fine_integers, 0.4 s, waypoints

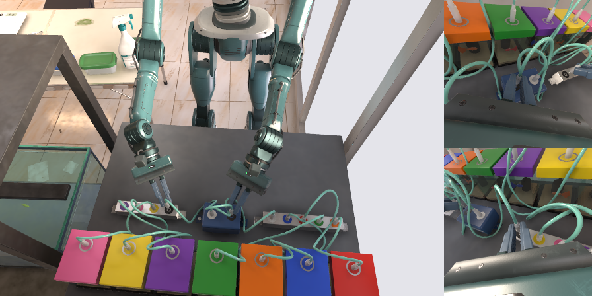R 675 -161 79, 73 39 -56, 48 -88 0, 10. L 689 33 95, 71 -40 -57, -50 -87 -1, 10. Base. Camera 990 28 881, -53 -4 -85, -7 100 -1
67510,-16069,7920,-25132,-6358,-13247,1031,68946,3311,9530,25086,-6712,13116,1032,0,0,0

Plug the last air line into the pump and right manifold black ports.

67615,-16004,6438,-25133,-6475,-13222,37,68856,3396,8069,25070,-6795,13081,0,30,24,3
